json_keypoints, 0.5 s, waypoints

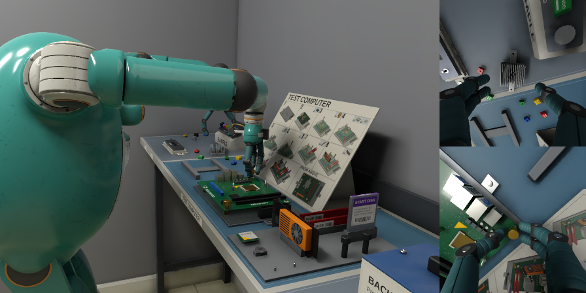R 524 15 892, 0 0 -100, 70 71 0, 21, tips 0 -20 146, 12 18 147, -12 19 147. L 554 397 938, -1 1 -100, 94 -33 -1, 75, tips 0 47 145, 12 -46 146, -12 -46 147. Base. Camera 45 -966 1223, 35 91 -23, 94 -35 2
{"right": {"points": [524.5, 15.8, 1012.4, 510.0, 0.7, 892.4, 539.0, 30.0, 892.3], "thumb": [0.0, -19.8, 145.7], "index": [11.5, 18.3, 146.5], "middle": [-11.5, 18.9, 146.6]}, "left": {"points": [555.2, 395.6, 1058.3, 599.3, 380.8, 937.8, 509.4, 412.7, 938.7], "thumb": [0.0, 46.7, 145.5], "index": [11.5, -46.0, 146.5], "middle": [-11.5, -45.6, 147.0]}, "base": [0.0, 0.0, 0.000]}

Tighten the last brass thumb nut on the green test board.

{"right": {"points": [524.0, 16.7, 1012.6, 513.3, 5.2, 892.7, 534.7, 27.0, 892.6], "thumb": [0.0, -13.8, 145.7], "index": [11.5, 13.3, 146.5], "middle": [-11.5, 13.9, 146.6]}, "left": {"points": [555.3, 395.5, 1058.2, 599.3, 380.8, 937.7, 509.5, 412.6, 938.7], "thumb": [0.0, 46.5, 145.4], "index": [11.5, -45.4, 146.9], "middle": [-11.5, -45.5, 146.9]}}
